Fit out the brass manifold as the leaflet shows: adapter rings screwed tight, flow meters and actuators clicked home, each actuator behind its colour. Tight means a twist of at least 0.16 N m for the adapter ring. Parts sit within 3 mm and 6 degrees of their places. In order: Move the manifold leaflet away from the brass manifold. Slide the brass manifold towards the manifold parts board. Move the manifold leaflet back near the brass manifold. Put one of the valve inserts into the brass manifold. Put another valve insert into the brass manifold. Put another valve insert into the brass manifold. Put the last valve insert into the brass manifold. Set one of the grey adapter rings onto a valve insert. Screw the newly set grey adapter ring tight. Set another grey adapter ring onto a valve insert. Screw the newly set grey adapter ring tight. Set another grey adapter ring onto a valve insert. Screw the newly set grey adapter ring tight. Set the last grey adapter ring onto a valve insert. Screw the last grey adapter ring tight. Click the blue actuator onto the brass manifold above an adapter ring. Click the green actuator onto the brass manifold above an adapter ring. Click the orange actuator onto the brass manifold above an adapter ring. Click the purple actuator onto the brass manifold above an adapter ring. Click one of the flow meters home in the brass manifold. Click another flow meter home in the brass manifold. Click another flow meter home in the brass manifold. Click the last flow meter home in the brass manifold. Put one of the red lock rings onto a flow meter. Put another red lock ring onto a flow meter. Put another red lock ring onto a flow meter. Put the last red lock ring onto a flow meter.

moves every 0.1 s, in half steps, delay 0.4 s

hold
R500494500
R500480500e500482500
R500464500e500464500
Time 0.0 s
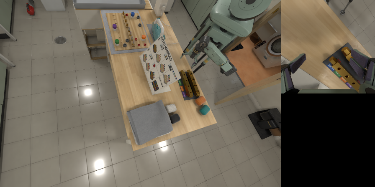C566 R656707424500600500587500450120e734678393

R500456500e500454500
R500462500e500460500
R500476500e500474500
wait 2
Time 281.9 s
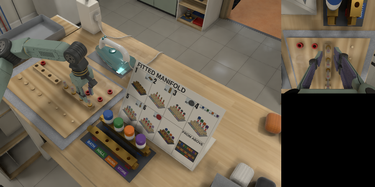C550 R439721432501600500436500423034e355681460

R498536498
R498546498
R498546500
R500536502
R500524500
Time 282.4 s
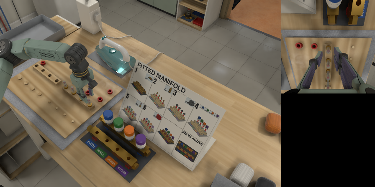C550 R439723432500600500436500423034e355681460

hold
R500504500
hold
R500500500500500500466
hold
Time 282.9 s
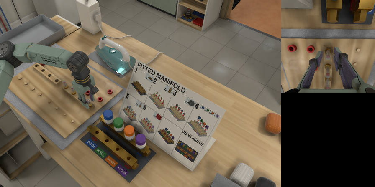C550 R439732432500600500436500423034e355686462

hold
hold
hold
hold
hold
hold
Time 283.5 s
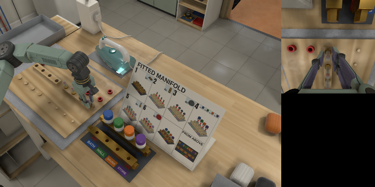C550 R439733432500600500436500423020e355686462

hold
hold
R500488500
R500468500
R506452486
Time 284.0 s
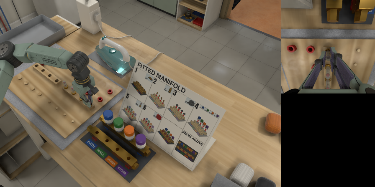C550 R439733432500600500436500423012e355686462

R514448460
R524454434
R530464414
R534472400
R536482398
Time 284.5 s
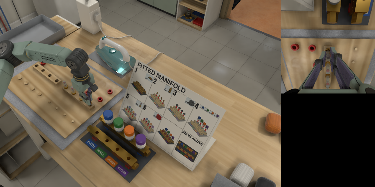C550 R439727431500600500436500423012e355683461

R536492400
R534504404
R528514420
R520524444
R510522472
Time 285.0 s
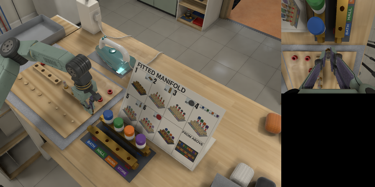C550 R447718410500600500436500423012e370675454

R504512490
hold
hold
hold
R498508502
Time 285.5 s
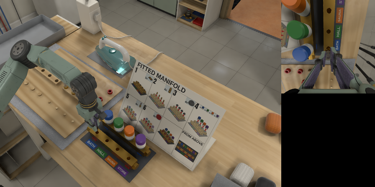C550 R453722392500600500436500423012e382674448

R498518502
R500526502
R500526500e504518506
R500520500
R500516500
R500514500
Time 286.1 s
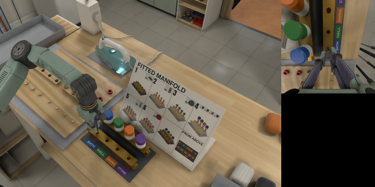C550 R453724392500600500436500423012e382674448

R500514500
hold
hold
R498506500
R498502500500500502520
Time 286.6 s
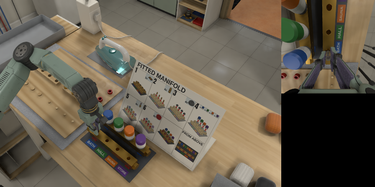C550 R453728392501600500436500423012e383677449

R498500500
hold
hold
hold
hold
R500496500
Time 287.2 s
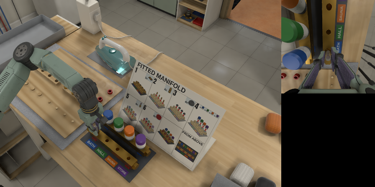C550 R453728392500600500436500423021e383677449

R500478500
R500458502
R498446506500500500503
R492444514
R480454538
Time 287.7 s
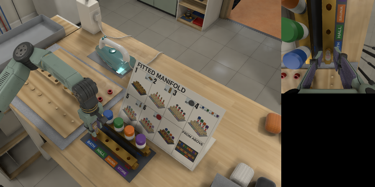C550 R453728392500600500436500423032e383677449

R466468564
R456482584
R452490594
R452498594
R452502596
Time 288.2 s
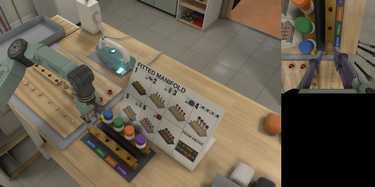C550 R450715397500600500436500423035e379672449

R452506596
R452512592
R454518590
R458524580502500500500e436514510
R470528558e448496500
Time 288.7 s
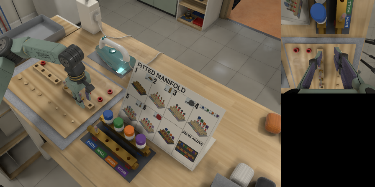C550 R438714421500600499436500423035e360676457

R480528536e464494498
R492518516
R498508506
hold
hold
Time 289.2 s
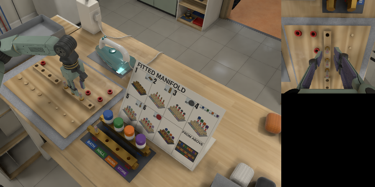C550 R428719441500600500436500423035e344680461

R500518498
R500538498
R500550500
R500546502
R500536500
R500524500
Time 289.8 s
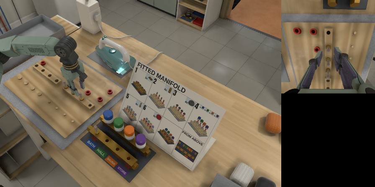C550 R428722442500600500436500423035e341681461

hold
hold
hold
R500500500500500500465
hold
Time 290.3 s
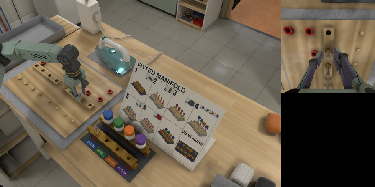C550 R428732442500600500436500423035e341686463

hold
hold
hold
hold
hold
hold
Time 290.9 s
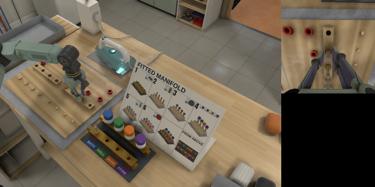C550 R428732442500600500436500423021e341686463

hold
hold
R500488500
R500466500
R506448490
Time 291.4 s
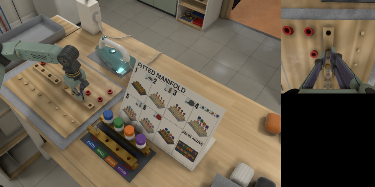C550 R428733442500600500436500423012e341686463

R516442474
R530444452
R544448430
R554452414
R556458408
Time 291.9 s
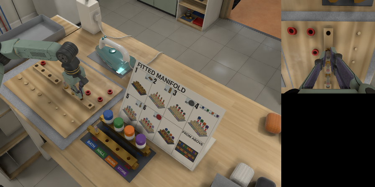C550 R428727441501600500436500423012e341683462

R558464406
R558470408
R560476404
R562482404e592494462
R562494404e598514462
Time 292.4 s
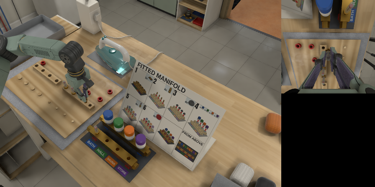C550 R439713423500600500436500423012e357673456

R562508402e594514458
R554528412
R548548422
R534562446
R518560472
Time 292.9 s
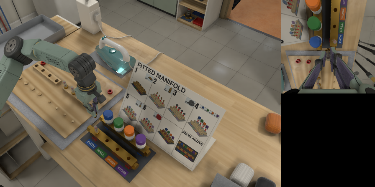C550 R454708399500600500436500423012e381669446

R506542492
R502520498
hold
hold
hold
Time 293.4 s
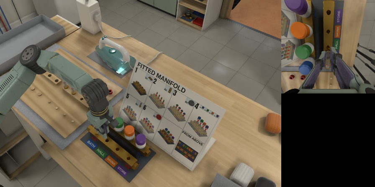C550 R464720382500600501436500423012e395673438

R498508502
R498518504
R500526504
R500526502
R500520502
R500516502
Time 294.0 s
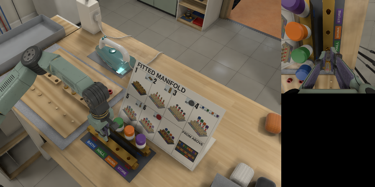C550 R464723381500600500436500423012e396674439

R500514500
R498514500
R498514502
hold
hold
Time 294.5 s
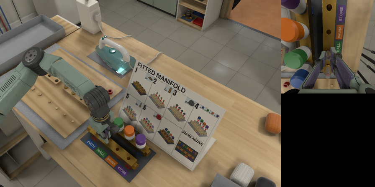C550 R464728382500600500436500423012e396677440

R498506502
R498502502500500502520
R498500502
hold
hold
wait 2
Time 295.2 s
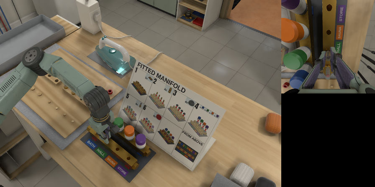C550 R465728382501600500436500423012e396677440

R500496500
R500474500
R500452500
R498438502500500500503
R492440510
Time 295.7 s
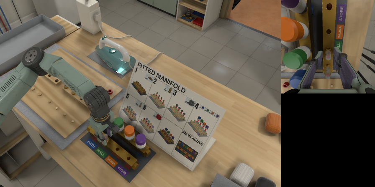C550 R464728382500600500436500423032e396677440

R476452534
R456468560
R442482582
R436490592
R434496594
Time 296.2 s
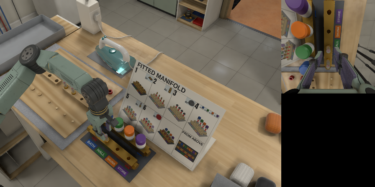C550 R464717383500600500436500423035e394672439

R432500594
R432502594
R434504594
R434508596
R432510596
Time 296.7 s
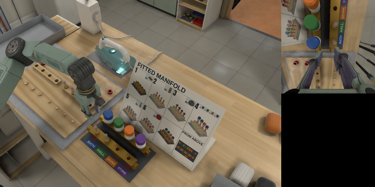C550 R450712403501600500436500423035e375672450

R434512594
R434514596e408506506
R436520590e412500498
R442522582
R454528564
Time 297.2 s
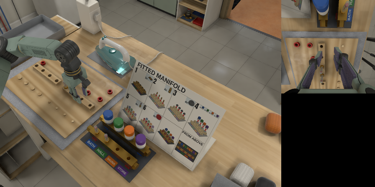C550 R433713427501600499436500423035e352678460

R470528542e462508498
R486520520e480496496
hold
hold
hold
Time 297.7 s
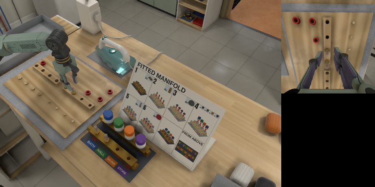C550 R418718449501600499436500423035e331682461

R500518498
R500538498
R500550498
R500546500
R500536500
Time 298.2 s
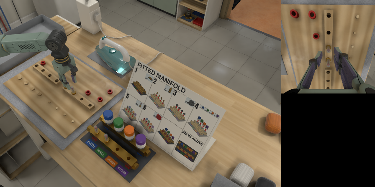C550 R416721452500600500436500423035e329681460

R500522500
R500510500
hold
hold
R500500500500500500465
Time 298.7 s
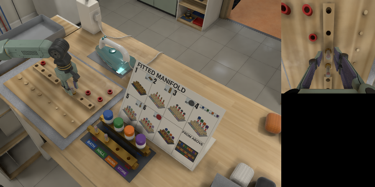C550 R416732452500600500436500423035e328686462

hold
hold
hold
hold
hold
hold
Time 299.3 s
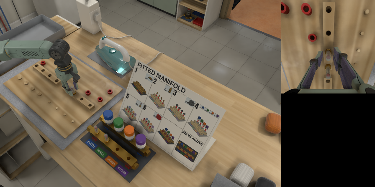C550 R416733452500600500436500423029e328687462

hold
hold
hold
R500490500
R500470500
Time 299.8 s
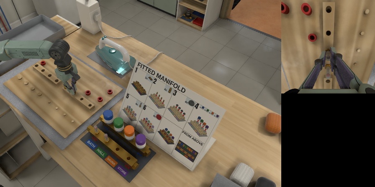C550 R416733452500600500436500423012e328687462

R508454490
R522448470
R540448448
R552450434
R558452424
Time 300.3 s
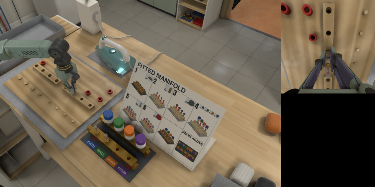C550 R416730452500600500436500423011e328686462

R562456418
R564460416
R564464416
R564468418
R566470416
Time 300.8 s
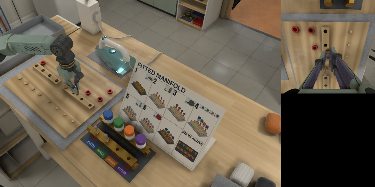C550 R426717438500600500436500423011e341676460

R566472414e596498472
R566476414e598506470
R568482412
R568488412
R566494412
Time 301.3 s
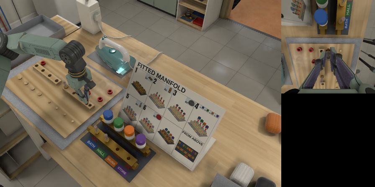C550 R443708416500600500436500423011e362667453

R568502412
R566514414
R566528416
R556548428
R544568444
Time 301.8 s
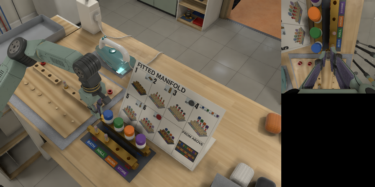C550 R459703394499600500436500423011e386666441

R530576462
R516564482
R504542496
R500520500
hold
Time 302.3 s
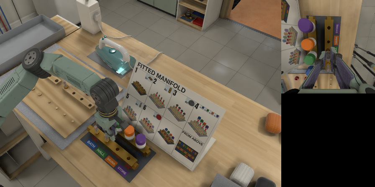C550 R474713374499600500436500423011e404669427

hold
hold
R498508504
R498518504
R500526504
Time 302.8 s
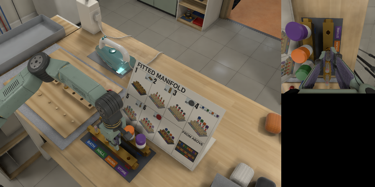C550 R476722371500600500436500423011e406673427

R500526502
R500522502
R500516500
R500512500
R498514500
R498514502
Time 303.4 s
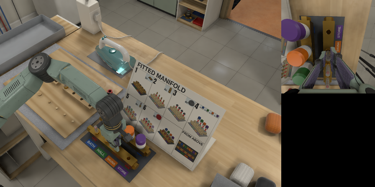C550 R476727372500600500436500423011e406675429

hold
hold
R498506502
R498502502500500502520
R498500502
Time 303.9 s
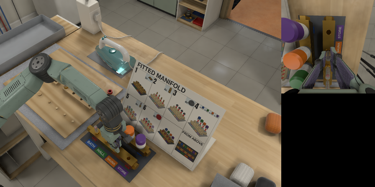C550 R476728372501600500436500423011e406676429

hold
hold
hold
hold
R500496500
R500476500
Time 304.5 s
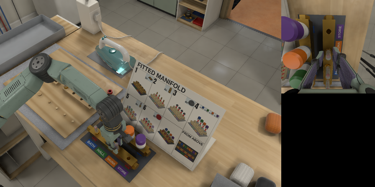C550 R476728372500600500436500423031e406676429

R500454500
R498440500
R494440506500500500503
R478456526
R460470550
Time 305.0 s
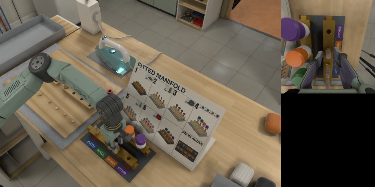C550 R476725372500600500436500423031e406675429

R444482572
R434488582
R430492586
R428496588
R430498586
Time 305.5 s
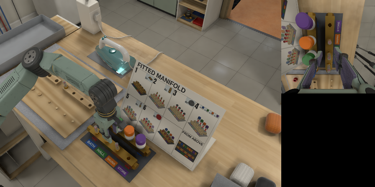C550 R470714379501600500436500423034e401669431

R430500586
R428500588
R430502586
R430504588
R430506586
